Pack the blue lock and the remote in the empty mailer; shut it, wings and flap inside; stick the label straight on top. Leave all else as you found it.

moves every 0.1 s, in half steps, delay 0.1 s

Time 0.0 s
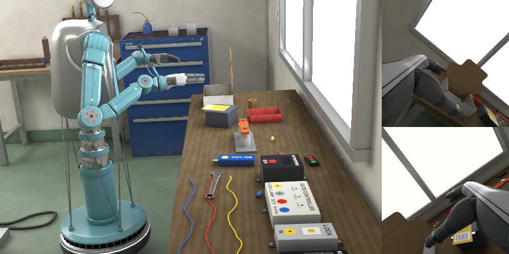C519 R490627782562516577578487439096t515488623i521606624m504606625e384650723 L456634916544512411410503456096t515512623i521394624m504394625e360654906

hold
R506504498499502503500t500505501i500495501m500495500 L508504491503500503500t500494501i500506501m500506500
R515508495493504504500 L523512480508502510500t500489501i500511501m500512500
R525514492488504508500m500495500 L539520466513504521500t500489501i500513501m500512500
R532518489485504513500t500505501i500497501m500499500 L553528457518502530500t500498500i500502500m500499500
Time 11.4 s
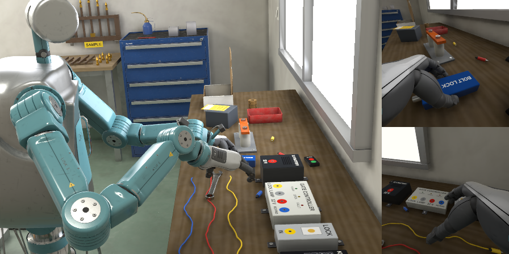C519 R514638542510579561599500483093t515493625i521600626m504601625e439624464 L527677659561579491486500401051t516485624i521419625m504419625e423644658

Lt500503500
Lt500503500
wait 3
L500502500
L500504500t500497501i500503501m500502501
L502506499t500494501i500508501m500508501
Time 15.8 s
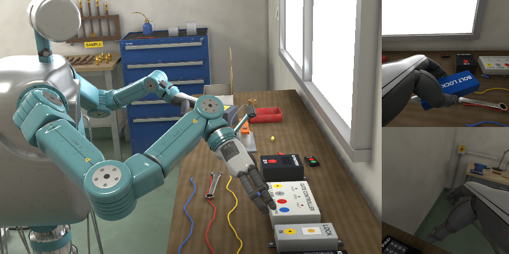C519 R531623482554584491495492400092t515493625i521600626m504601625e452609468 L496639649522579442406500465044t515483624i521425625m504424625e401628698

B516530506
B518535507
B520540508
B523545509
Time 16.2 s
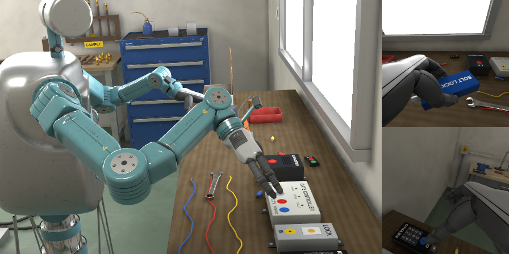C519 R537623500554584492497492400092t515493625i521600626m504601625e458609483 L499640667523579443407500463044t515483624i521425625m504424625e403628712

B525549510
B527553511
B528556512
B529558512
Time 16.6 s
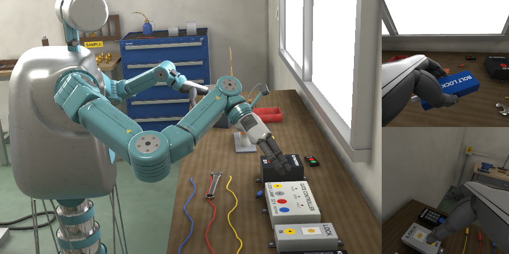C519 R546623530554584493500492400092t515493625i521600626m504601625e468609509 L503639695525579444408500460044t515483624i521425625m504424625e405628736

B530560512
B531562513
B532563513
B532562513
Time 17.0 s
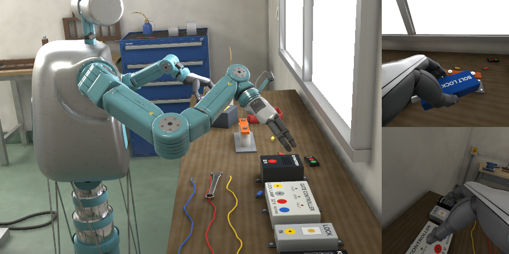C519 R556623566555584495504492400092t515493625i521600626m504601625e479609542 L506639729527579445410500456044t515483624i521425625m504424625e407628766

B531562513
B531561512
B530559512
B529557512
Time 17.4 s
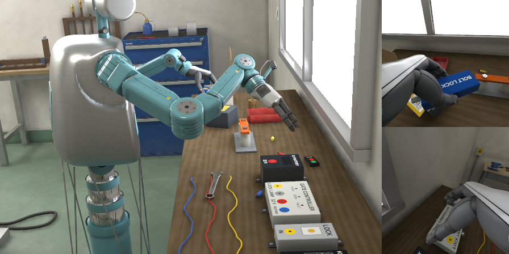C519 R565623603555584497508492401092t515493625i521600626m504601625e488609576 L509639764529579446412500453044t515483624i521425625m504424625e408628798

B527554511
B525551510
B524547510
B522542509
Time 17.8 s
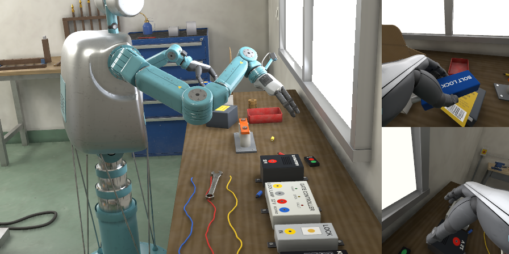C519 R571623635555584499512492401092t515493625i521600626m504601625e496609606 L510640794531579447414500450044t515483624i521425625m504424625e408628825

B519537508
B516533507
B514527505
B511521504
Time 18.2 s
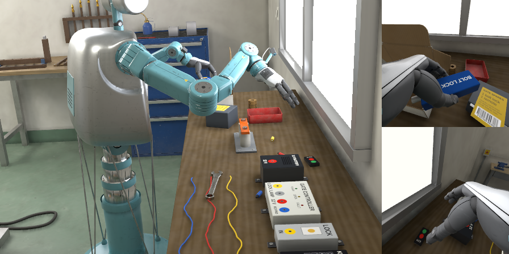C519 R575623657555584501514492401092t515493625i521600626m504601625e501609628 L509639815532579447415500448044t515483624i521425625m504424625e407628844

B508515503
B505509502
hold
hold
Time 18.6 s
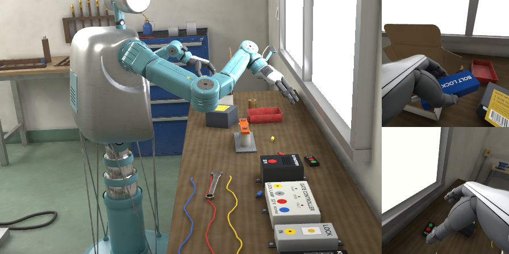C519 R576623666555584501515492401092t515493625i521600626m504601625e502609637 L510640822532579447415500447044t515483624i521425625m504424625e407628852

R501504496
R506518492
R514538485
R523564473
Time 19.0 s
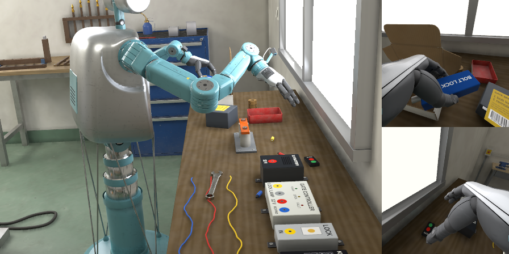C519 R577626664555584501515492401092t515493625i521600626m504601625e502609636 L510640822532579448415500447044t515483624i521425625m504424625e407628852

R528582463501500502500
R532592462
R532594464e489520499
R529586472500502500500e494518506
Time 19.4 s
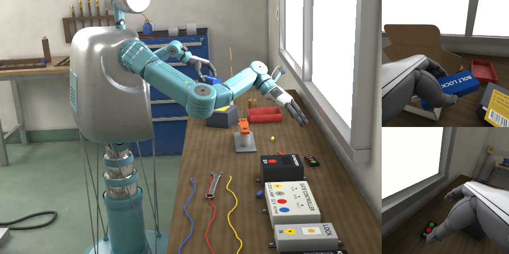C519 R584644657554584501515492401092t515493625i521600626m504601625e499614635 L510639822532579448415500447044t515483624i521425625m504424625e407628852

R523572480
R513548489500500500500
R507526496
R502510499
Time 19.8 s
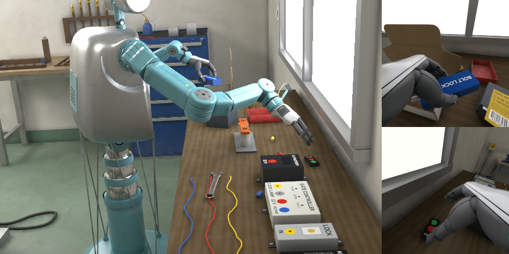C519 R588657653553585501514492401092t515493625i521600626m504601625e498617637 L510639822532579448415500447044t515483624i521425625m504424625e407628852

R500502500 Lt503469492
hold
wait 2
R504516499
R510534499
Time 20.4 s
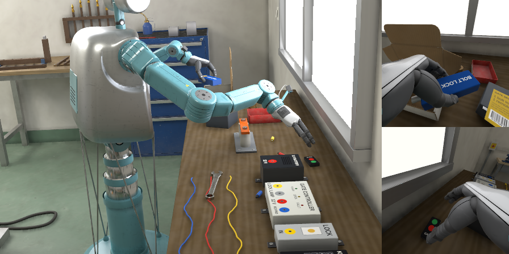C519 R588658653553584501514492401092t515493625i521600626m504601625e498618637 L510639822532579448415500447044t515483624i521425625m504424625e407628852

R515552501500502500500
R517560501
R517560501
R515556499t500502500i500498500m500497500
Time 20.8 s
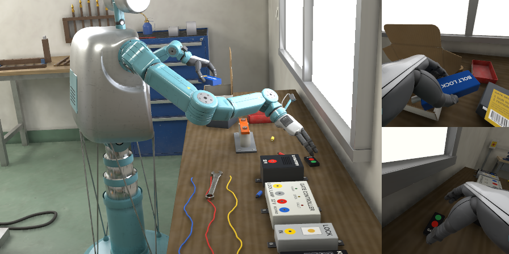C519 R591668653553585501513492401092t515493625i521600626m504601625e499622642 L510640822532579448415500447044t515483624i521425625m504424625e407628852

R511544501t500507500i500492500m500492500
R508532499t500511500i500489500m500488500
R506520500t500510500i500490500m500488500
R504510499t500510500i500490500m500489500
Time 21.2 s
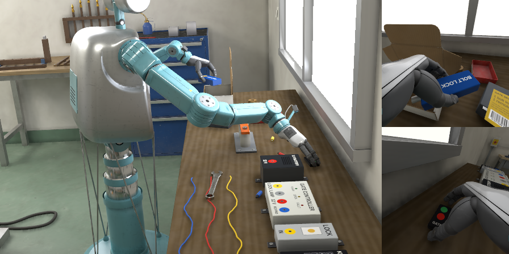C519 R594678653553585501514492401078t515500625i521592626m504593625e500626648 L510639822532579448415500447044t515483624i521425625m504424625e407628852

R500508500t499510500i500497500m500495500
Rt499499500i500497500m499500500
Rt499512500i500493500m500495500
Rt500527498i499483499m500490499
R499506498t501540493i499476496m500486497 L500500500
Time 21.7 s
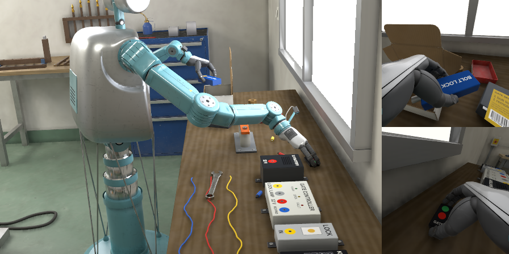C519 R594679653554584501513492401065t517505625i521585626m504586625e500626648 L509639822532579448415500447044t515483624i521425625m504424625e407628852

R500498500 L503514501
R498488501t501539492i499477496m501482497e504490492 L503528503
R494468506t502537492i499479496m501481496e503484484 L503532501
R486446515t501534494i500480497m501481497 L501524502
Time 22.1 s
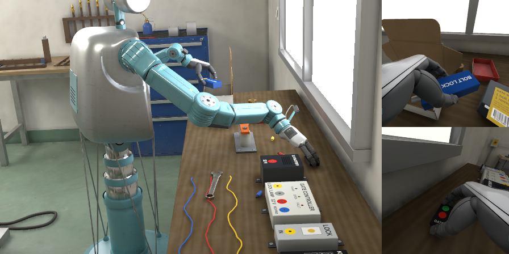C519 R594677653554584500513492401060t516508625i521581626m504586625e500625648 L510644822532579448415499447044t515483624i521425625m504424625e406629852

R475436533t501530495i499483497m501484497 L499514503
R464438550500496500500t501526497i499486498m501486498
R452448560500484500500t500521498i499489499m501488499
R448460566501474502500t500517498i500492499m501489498
